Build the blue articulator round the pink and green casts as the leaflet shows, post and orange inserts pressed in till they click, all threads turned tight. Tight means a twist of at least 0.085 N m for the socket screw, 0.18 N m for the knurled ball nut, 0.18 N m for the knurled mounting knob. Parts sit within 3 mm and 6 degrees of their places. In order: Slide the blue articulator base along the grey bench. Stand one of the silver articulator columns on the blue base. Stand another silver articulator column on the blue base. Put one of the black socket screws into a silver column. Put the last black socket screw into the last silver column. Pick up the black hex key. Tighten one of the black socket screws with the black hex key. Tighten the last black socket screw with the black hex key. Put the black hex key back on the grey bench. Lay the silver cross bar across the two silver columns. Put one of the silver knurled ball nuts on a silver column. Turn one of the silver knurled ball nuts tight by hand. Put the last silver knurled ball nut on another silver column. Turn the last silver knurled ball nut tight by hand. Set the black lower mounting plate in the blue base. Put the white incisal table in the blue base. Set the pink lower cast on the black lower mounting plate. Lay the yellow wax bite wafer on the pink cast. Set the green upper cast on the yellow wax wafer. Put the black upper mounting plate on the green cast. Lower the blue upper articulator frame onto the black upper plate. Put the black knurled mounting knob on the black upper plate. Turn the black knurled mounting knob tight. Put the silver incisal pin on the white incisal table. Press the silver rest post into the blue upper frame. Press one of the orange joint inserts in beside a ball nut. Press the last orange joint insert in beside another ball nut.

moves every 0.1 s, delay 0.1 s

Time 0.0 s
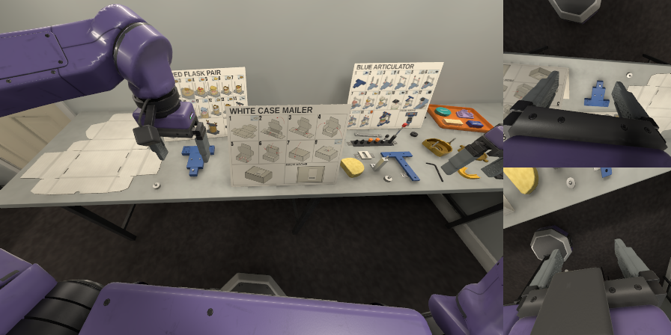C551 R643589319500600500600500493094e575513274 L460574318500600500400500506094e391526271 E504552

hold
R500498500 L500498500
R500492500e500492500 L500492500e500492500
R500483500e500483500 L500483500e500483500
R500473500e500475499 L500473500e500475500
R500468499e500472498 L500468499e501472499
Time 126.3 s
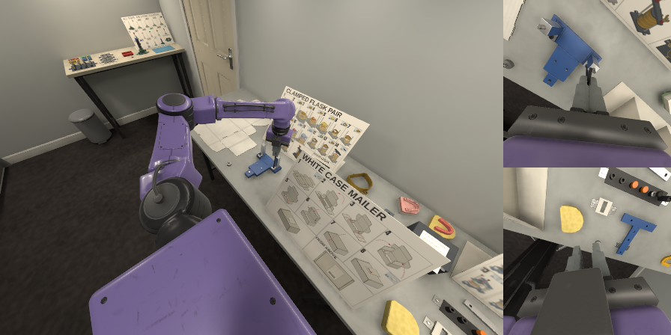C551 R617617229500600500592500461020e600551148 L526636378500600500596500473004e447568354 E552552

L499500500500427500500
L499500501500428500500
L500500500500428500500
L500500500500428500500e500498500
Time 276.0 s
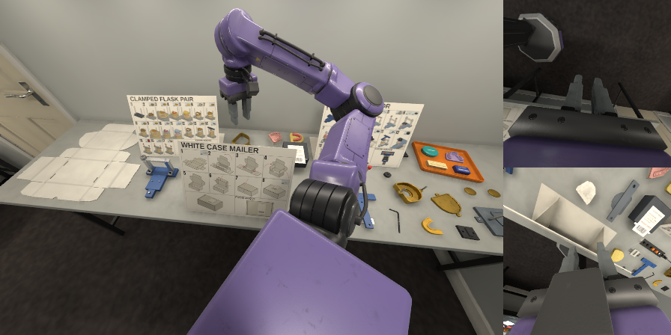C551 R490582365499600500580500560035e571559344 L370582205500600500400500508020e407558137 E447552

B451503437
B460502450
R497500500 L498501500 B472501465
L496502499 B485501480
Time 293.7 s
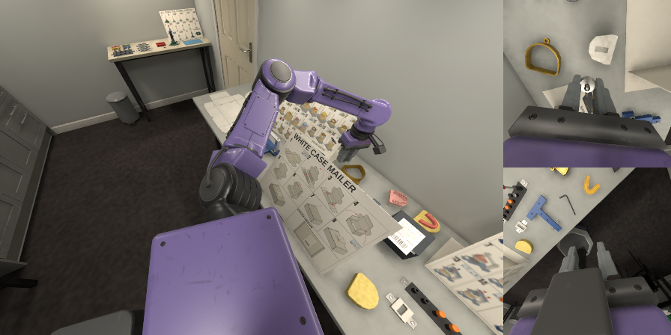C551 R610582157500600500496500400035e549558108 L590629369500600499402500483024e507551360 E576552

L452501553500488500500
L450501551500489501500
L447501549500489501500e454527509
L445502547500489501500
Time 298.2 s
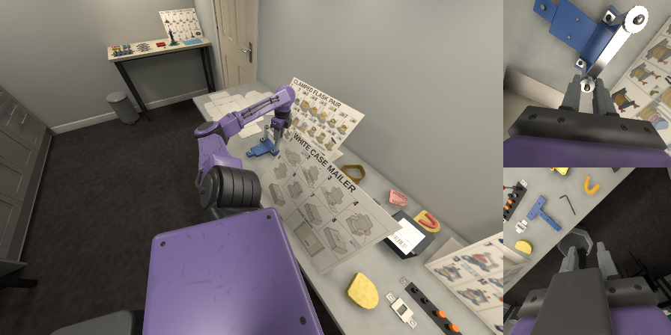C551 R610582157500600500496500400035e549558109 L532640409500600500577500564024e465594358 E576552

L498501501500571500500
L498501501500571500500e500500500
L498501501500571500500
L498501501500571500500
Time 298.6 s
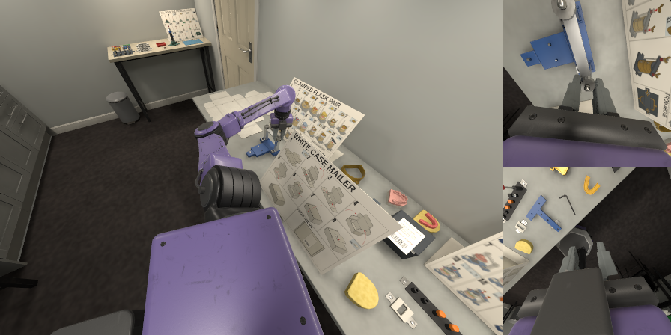C551 R610582157500600500496500400035e549558109 L532640409500600500600500497024e465594358 E576552

L499501501500570500500e500500500
L499501501500568500500
L499501501500559500500
L499501501500546500500
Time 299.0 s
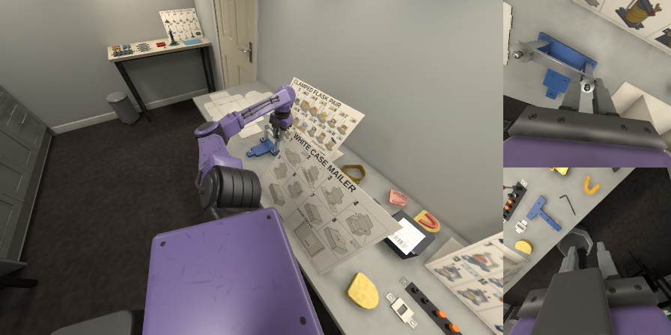C551 R610582157500600500496500400035e549558109 L532640409500600500559500420024e466594358 E576552

L499501501500527500500
L499501501500513500500
hold
hold
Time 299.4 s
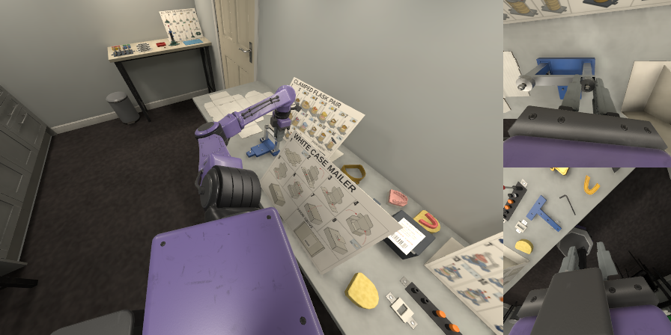C551 R610582157500600500496500400035e549558109 L532640409500600500531500405024e466595358 E576552

hold
L499500501500489500511
L499500501500476500500e499499500
L499500501500457500500
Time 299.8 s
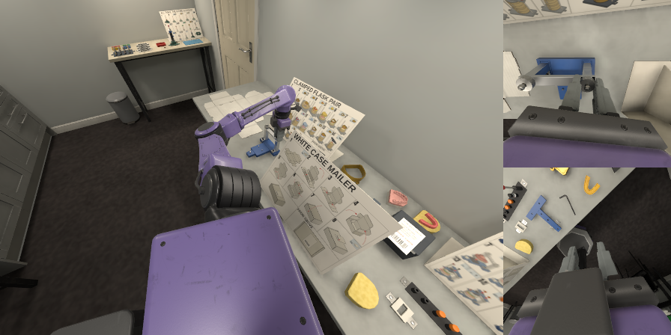C551 R610582157500600500496500400035e549558109 L532640409500600500540500408035e466594358 E576552

L500500500500443500500
L500499499500434500500e497490502
L500499499500430500500
L500500499500429500500e498494501
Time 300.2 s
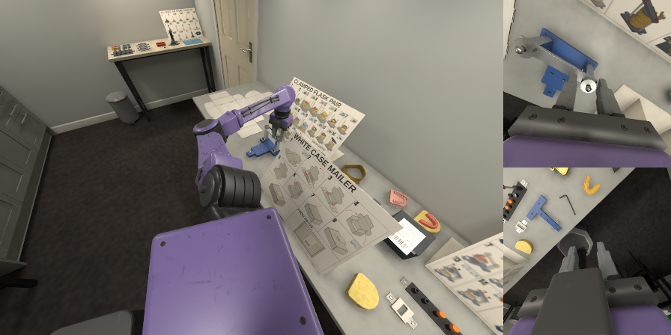C551 R610582157501600500496500400035e549558109 L532640409500600500590500456035e465591359 E576552

L500500500500429500500
L500500500500429500500
L500500500500429501500
L500499500500429500500e500493502
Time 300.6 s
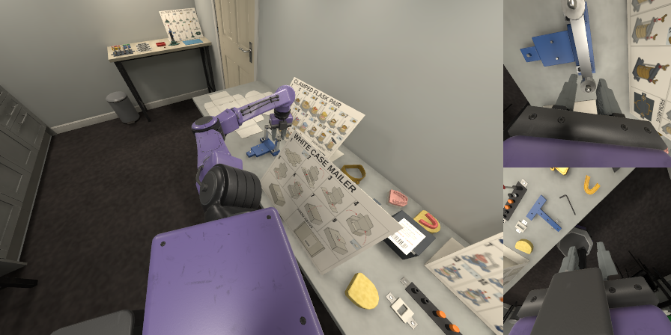C551 R610582157500600500496500400035e549558108 L532640409500600500593500537035e464589359 E576552

L500499499500429500500
L500499500500429500500
L500500499500429500500
L500500500499429500500e501494502
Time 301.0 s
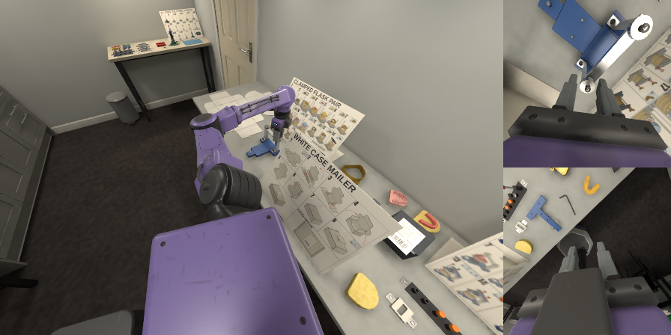C551 R610582157500600500496500400035e549558108 L532640409500600500545500589035e463587359 E576552

L500500500500429500500
L500500500500429500500
L500500500500430500500
L501500500499430500500
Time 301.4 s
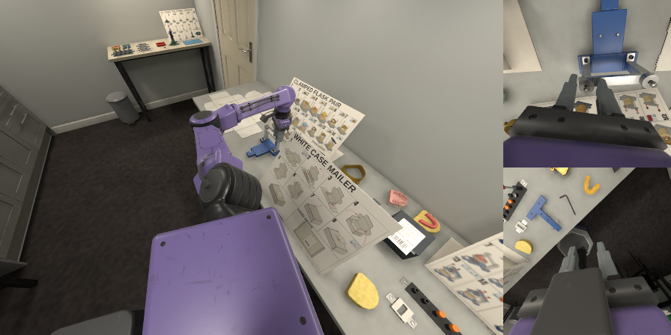C551 R610582157500600500496500400035e549558108 L532640408500600500456500590035e463584360 E576552

L501500500499429500500e501496501
L500500500499429500500
L500500500500429500500
L500500500500429500500
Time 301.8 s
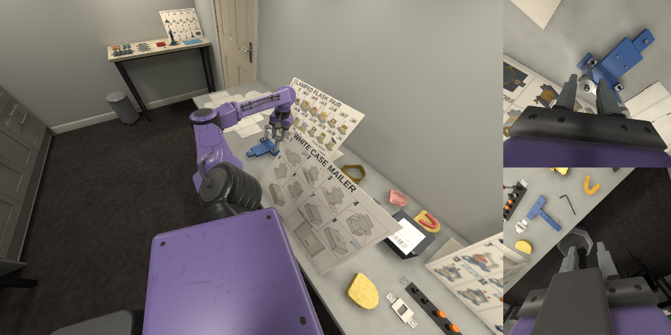C551 R610582157500600500496500400035e549558108 L532640409500600500404500528035e463583360 E576552

L500499500500429500500
L500500500500429500500
L500500500500431500500
L500500500500441500500
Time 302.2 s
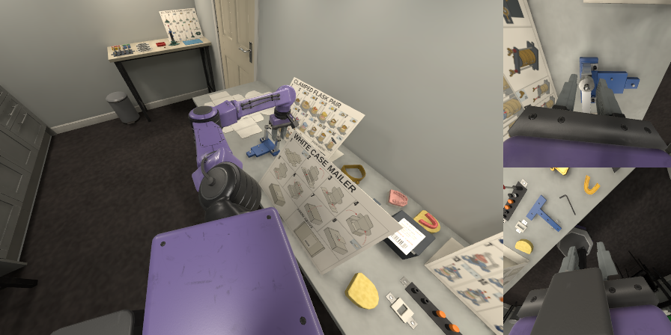C551 R610582157501600500496500400035e549558108 L532640409500600500414500448035e463581360 E576552

L500500500500455500500
L499499500500473500500
L499500500500489500465
L499500500500507500500
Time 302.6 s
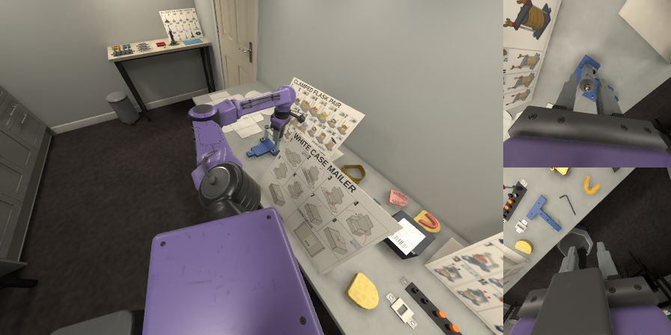C551 R610582157500600500496500400035e549558108 L532640409500600500442500418024e463580360 E576552

L500500500500523500500e500506499
L500500500500542500500
L500500500500557500500
L500500499500567500500
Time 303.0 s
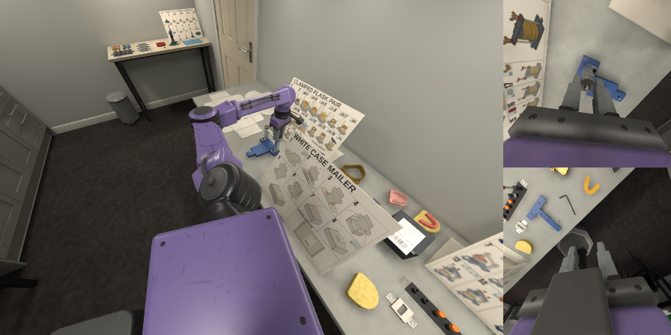C551 R610582157500600500496500400035e549558108 L532640409500600500415500447024e463582360 E576552

L499500499500570500500
L499500499500571500500
L499500499500571500500
L499500499500571500500
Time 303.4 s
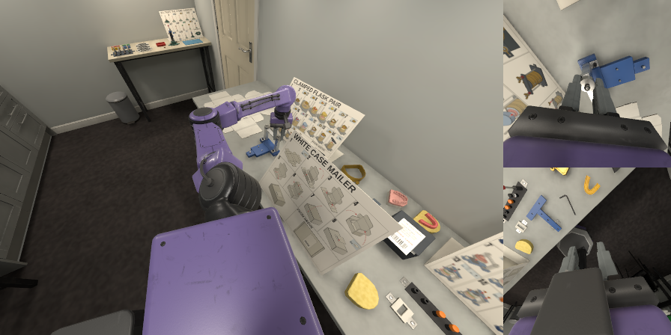C551 R610582157500600500496500400035e549558108 L532640409500600500403500526024e463583360 E576552

L499500500500571500500
L499500500500571500500e499507498
L498500500500571500500
L498500500500571500500
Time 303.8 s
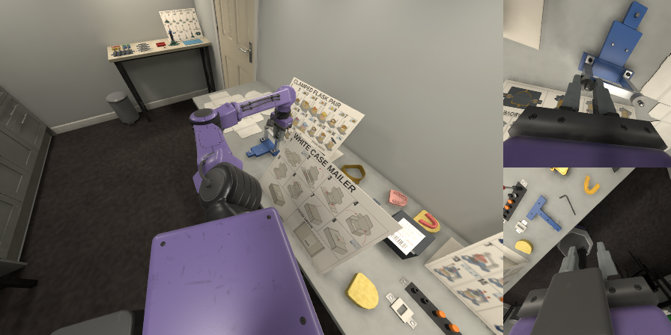C551 R610582157500600500496500400035e549558109 L532640409500600500454500589024e463584360 E576552

L498500500500571500500
L498501500500571500500e501507499
L498501500500571500500
L498501501500571500500
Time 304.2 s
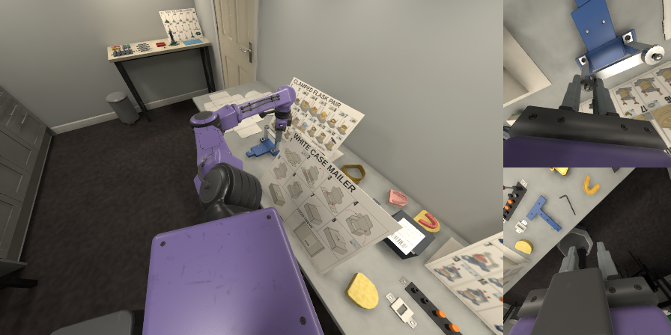C551 R610582157500600500496500400035e549558109 L532640409500600500534500594024e464586360 E576552

L498501501500571500500e500508498
L498501501500571500500
L498501501500571500500
L498501501500571500500e502510498
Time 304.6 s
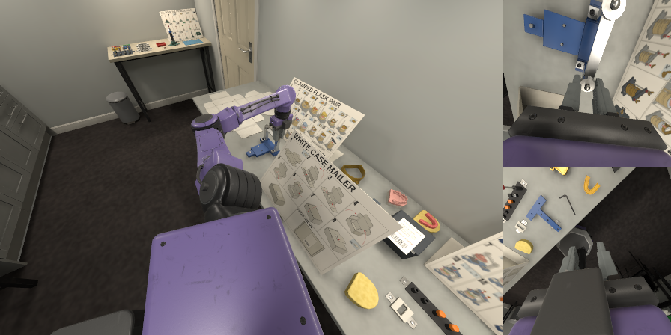C551 R610582157500600500496500400035e549558109 L532640408500600499592500538024e464588360 E576552

L499500502500571500500
L499501502501571500500
L499501502501571500500e502509498
L499500502501570500500
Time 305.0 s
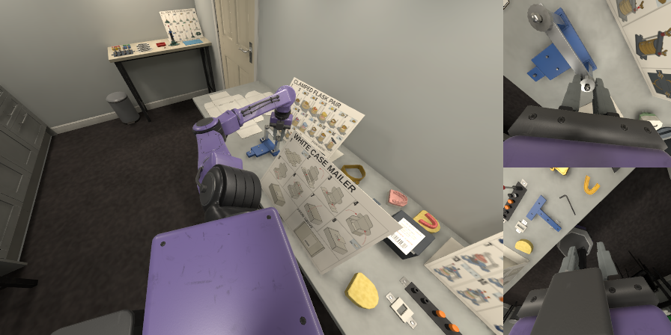C551 R610582157500600500496500400035e549558109 L532641408500600500591500458024e465591359 E576552

L499500502500568500500e503512497
L499500501500558500500
L499500501500545500500
L500500501500527500500
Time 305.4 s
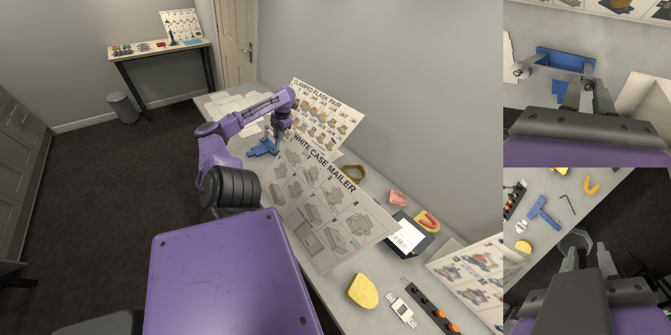C551 R610582157500600500496500400035e549558109 L532641408500600500542500409024e466595358 E576552

L500500501500513500500
hold
hold
hold
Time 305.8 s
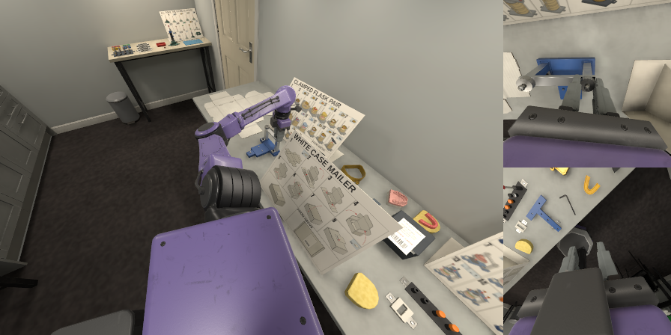C551 R610582157500600500496500400035e549559109 L532641409500600500531500405024e466595358 E576552

L500500501500489500511
L500500501500477500500
L500500501500457500500e498495501
L500500500500443500500
L500500500500433500500
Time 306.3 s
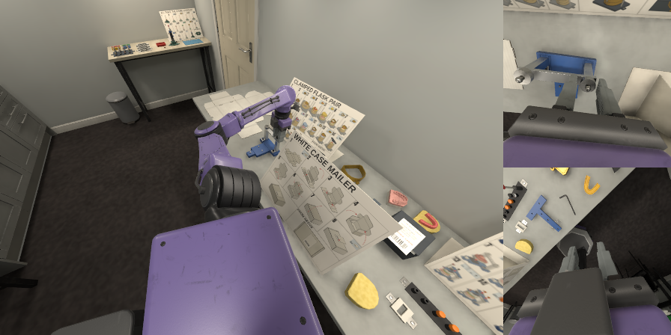C551 R610582157500600500496500400035e549558108 L532641409500600500551500414035e466593358 E576552

L499500500500430500500e497493501
L500500500500429500500
L500500500500429500500
L500500500500429500500
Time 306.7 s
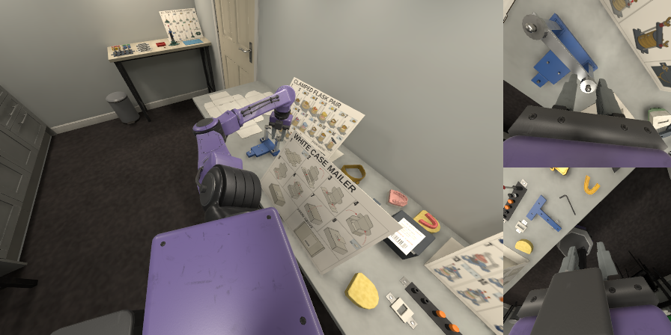C551 R610582157501600500496500400035e549558108 L532641409500600499599500486035e464590359 E576552

L500500499500430500500e498493501
L500499499500430500500
L500499499500429501500
L500500500500429501500e501494502
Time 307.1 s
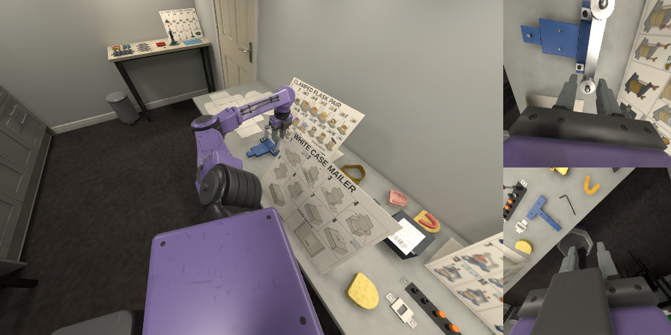C551 R610582157500600500496500400035e549559108 L532641409500600500578500563035e464587359 E576552

L500500500500429501500
L500500500500429500500
L500500500500429500500
L500500500500429500500
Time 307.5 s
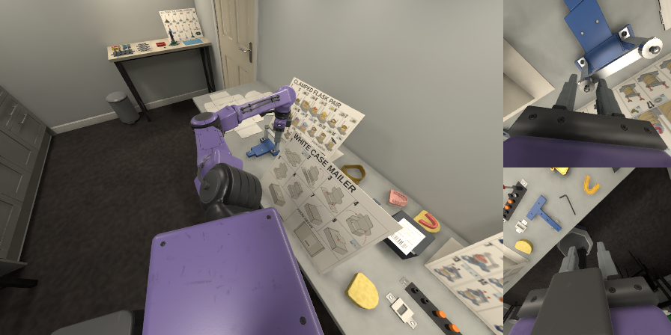C551 R610582157500600500496500400035e549558108 L532641409500600500506500600035e464585360 E576552

L500500500500429500500
L500499500500429500500
L500500500500429500500e499497500
L500500500500429500500
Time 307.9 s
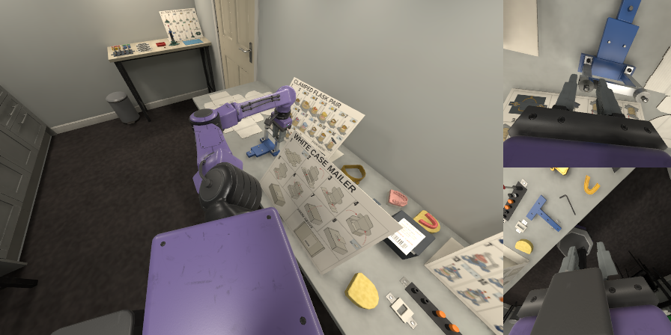C551 R610582157500600500496500400035e549558108 L532641409500600500430500572035e463583360 E576552

L500500500500429500500
L500499500500429500500
L500500500500430500500
L500500500500430500500
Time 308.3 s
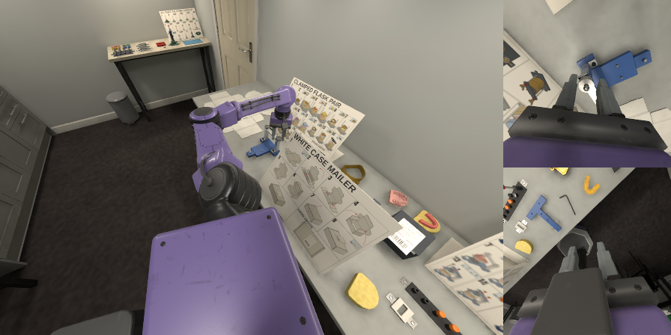C551 R610582157501600500496500400035e549558108 L532641409500600500400500497035e464581360 E576552

L500500500500431500500
L500500500500441500500
L499500500500455500500
L500500500500473500500
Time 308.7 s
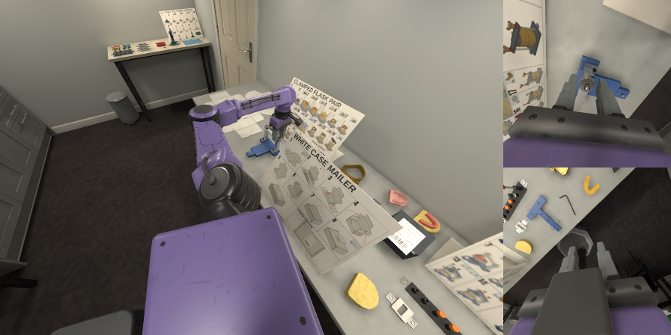C551 R610582157501600500496500400035e549558108 L532641409500600500430500429035e464580361 E576552

L500500500500489500465
L500500500500507500500e498505498
L500500500500523500500
L500500500500542500500
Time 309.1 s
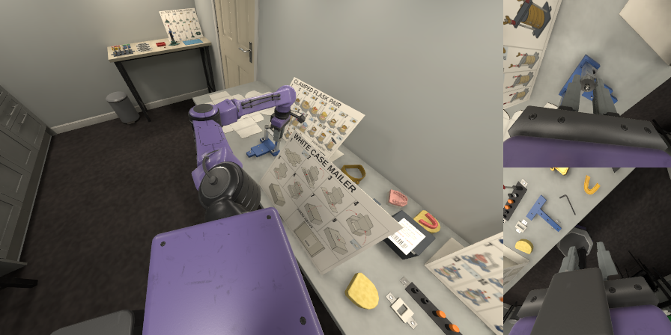C551 R610582157500600500496500400035e549558109 L532641409500600500438500422024e463581360 E576552

L500500500500557500500
L500500500500566499500
L499500499500570500500
L499500499500571500500
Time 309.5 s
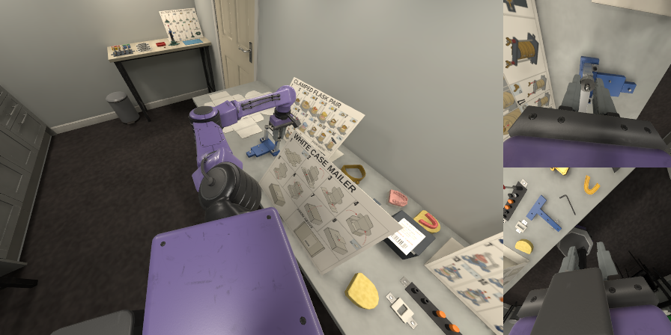C551 R610582157500600500496500400035e549558108 L532641409500600500403500474024e463582360 E576552

L499500499500571500500
L499500499500571500500e500506499
L499500499500571500500
L498500500500571500500
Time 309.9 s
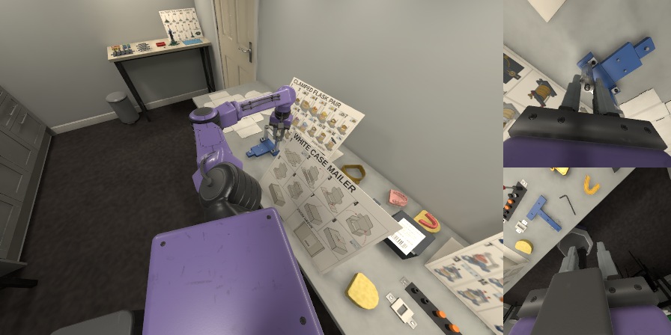C551 R610582157500600500496500400035e549558108 L532641409500600500416500554024e463583360 E576552

L498500500500571500500
L498500500500571500500e499507498
L498500500500571500500
L498500500500571500500
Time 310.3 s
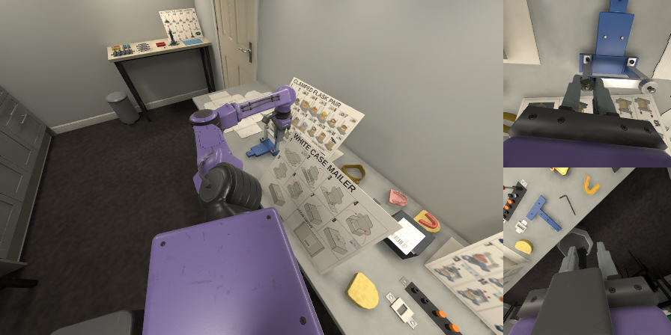C551 R610582157500600500496500400035e549558109 L532641409500600500483500599024e463585360 E576552

L498500501500571500500
L498500501500571500500e502508499
L498500501500571500500
L498501501501571500500
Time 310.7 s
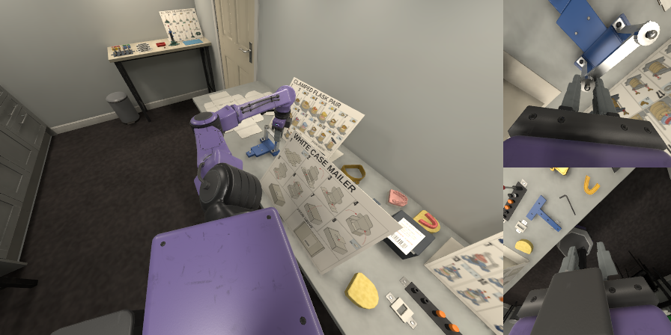C551 R610582157500600500496500400035e549558109 L532641409501600499553500585024e464586360 E576552

L499501501501571500500
L499501502501571500500e502508499
L499501502501571500500
L499500502500571500500e503511498
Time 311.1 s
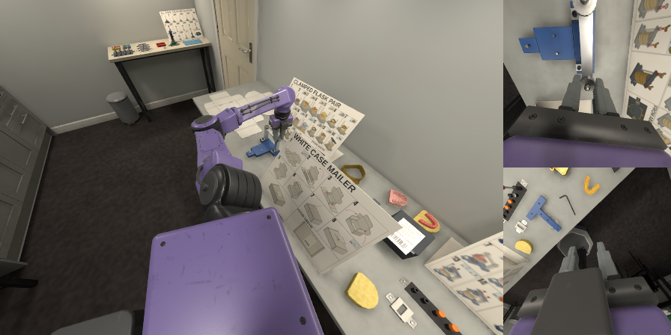C551 R610582157500600500496500400035e549559109 L532641408500600500600500509024e464590359 E576552

L499500502500571500500
L499500502500571500500
L499500501501569500500e503510498
L499500501501559500500
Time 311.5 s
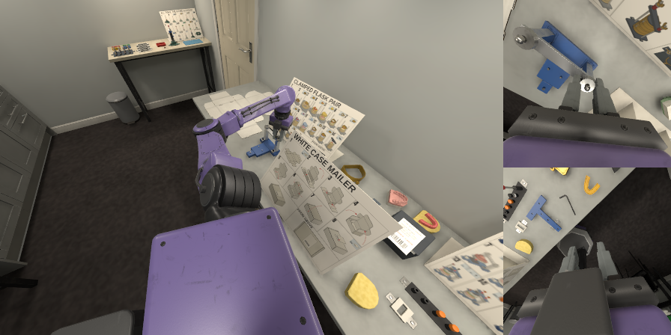C551 R610582157500600500496500400035e549558109 L532641408500600499574499432024e465593359 E576552

L499500501501545500500
L499500501500527500500
hold
hold
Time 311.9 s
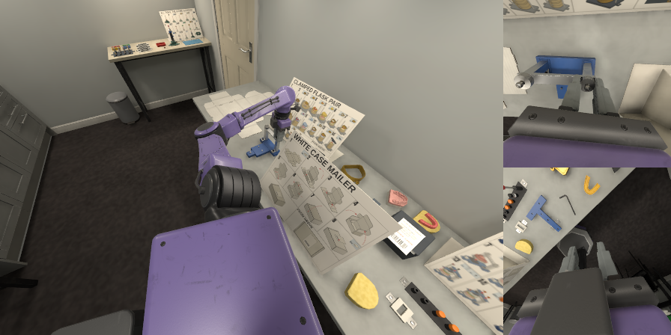C551 R610582157500600500496500400035e549559109 L532641409500600500532500405024e465594358 E576552

hold
hold
L500500501500489500510
L500500501500476500500e499499500
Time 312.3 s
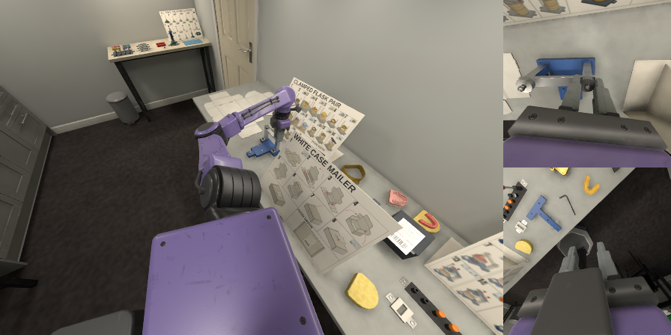C551 R610582157500600500496500400035e549559109 L532641409500600500532500405034e465594358 E576552

L500500500500457500500
L500499500500443500500
L500499499500433500500e498492502
L500499500500430500500
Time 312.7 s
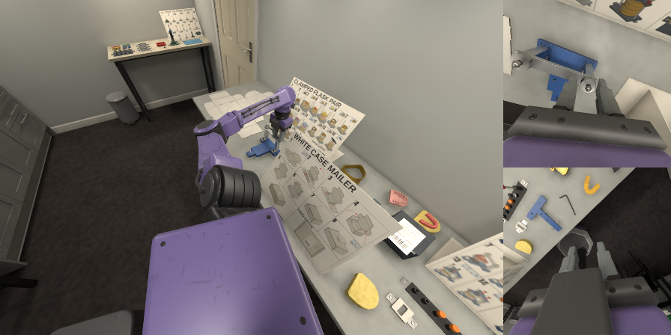C551 R610582157501600500496500400035e549558108 L532641409500600500579500439034e465592359 E576552

L499500500500429500500
L500500500500429500500
L500500500500429500500e498493501
L500500500500429500500
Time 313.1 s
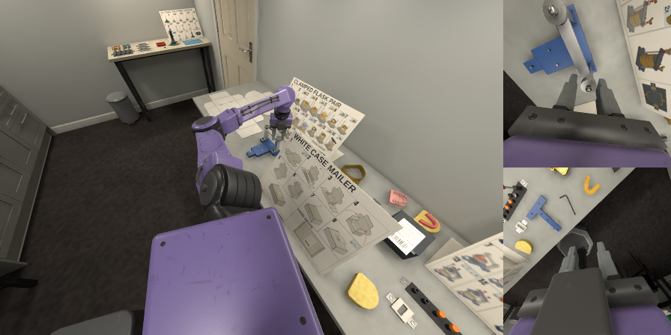C551 R610582157501600500496500400035e549558108 L532641409500600500599500517034e464589359 E576552

L500499500500429500500
L500500500500429500500
L500500500500429500500e499494501
L500500500500430500500
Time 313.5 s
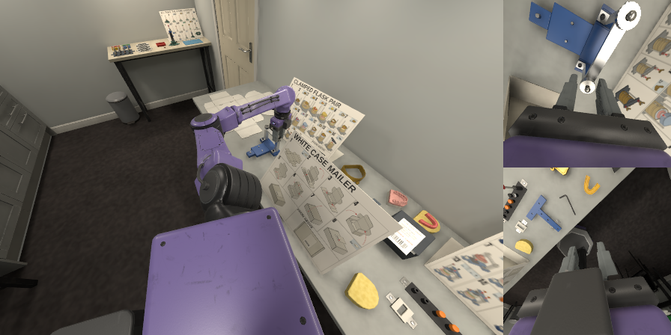C551 R610582157500600500496500400035e549558108 L532641409500600500563500578034e464587359 E576552

L500500500500429500500
L500500500499429500500
L500500499499429500500e500495501
L500499500500429500500
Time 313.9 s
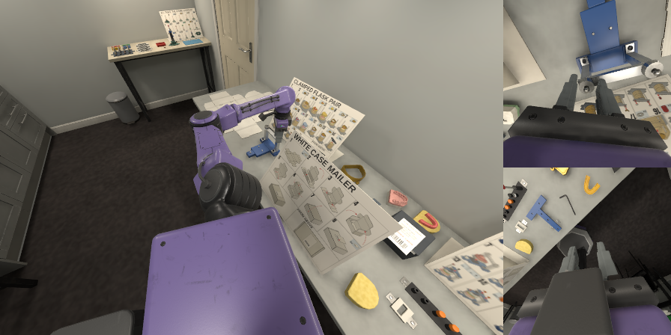C551 R610582157500600500496500400035e549558108 L532641409500600500485500599034e463585360 E576552

L500500500500429500500
L500500500500429500500
L500500500499429500500
L500500499499429500500
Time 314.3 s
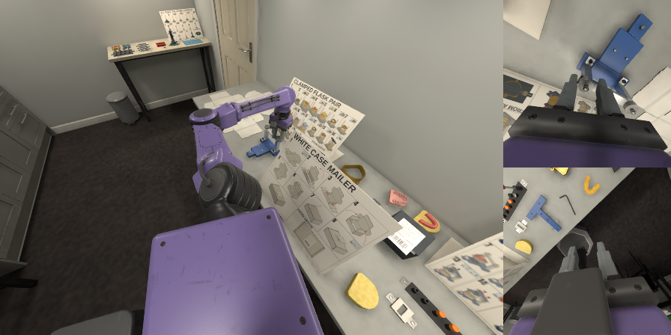C551 R610582157500600500496500400035e549558108 L532641409500600500412500547034e463583360 E576552

L500499500500430500500e501498501
L500500500500430500500
L500499500500429500500
L500500500500431500500
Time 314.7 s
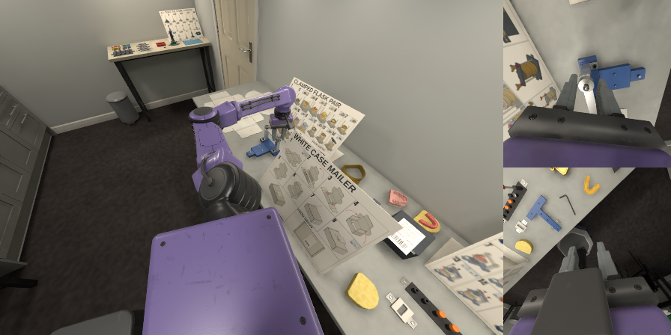C551 R610582157500600500496500400035e549558108 L532641409500600500406500467034e463582360 E576552

L500500500500441500500
L500500500500455500500
L500500500500473500500
L500500500500489500465
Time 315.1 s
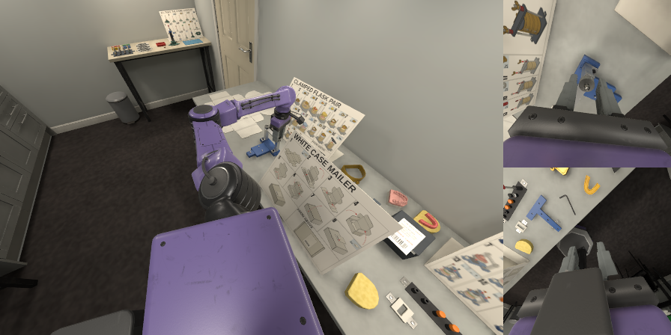C551 R610582157500600500496500400035e549558108 L532641409500600500440500420034e463580360 E576552

L500500500500507500500
L500500500500523500500
L499500500500542500500
L499500500500557500500
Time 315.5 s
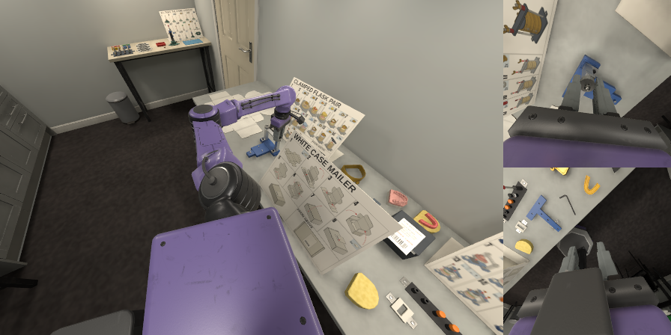C551 R610582157500600500496500400035e549558108 L532641409500600500431500428025e463580360 E576552

L499500499500567500500e500507499
L499500499500570500500
L499500499500571500500
L499500499500571500500
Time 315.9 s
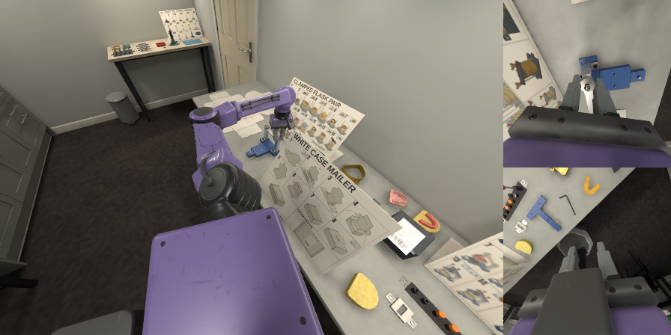C551 R610582157500600500496500400035e549558108 L532641409500600500400500505025e463582360 E576552

L499500500500571500500
L498500500500571500500
L498500500500571500500e500507499
L498500500500571500500
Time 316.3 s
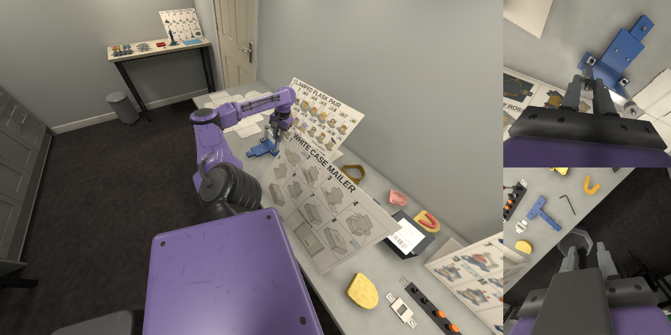C551 R610582157500600500496500400035e549559108 L532641409500600500437500577025e463583360 E576552

L498500500500571500500
L498500500500571500500
L498500501500571500500e501507499
L498501501501571500500
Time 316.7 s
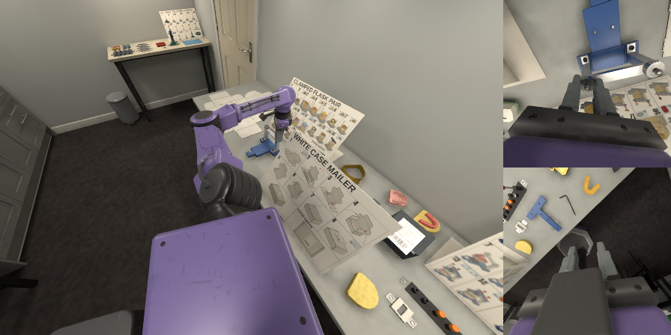C551 R610582157500600500496500400035e549558109 L532641408501600499514500599025e463585360 E576552

L498501501501571500500
L498501501501571500500
L498501502501571500500e502508499
L498501502501571500500
